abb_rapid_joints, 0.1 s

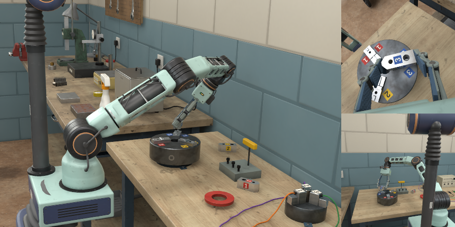R joints 4 57 54 58 -9 96 -108, 481 299 154, -52 30 -80, 53 85 -2, 74. Torso joints 293. Base. Camera -259 -1382 690, 37 89 -27, 93 -38 3
MoveAbsJ [3.8,56.9,54.4,58.1,-8.7,95.9,-108.0], vmax, fine, tool0;
g_MoveTo 74.3;
Set_torso [292.5];
Set_base [0.0,0.0,0.0];

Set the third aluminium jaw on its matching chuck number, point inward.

MoveAbsJ [4.1,58.0,54.7,58.2,-8.7,96.2,-110.2], vmax, fine, tool0;
g_MoveTo 64.6;
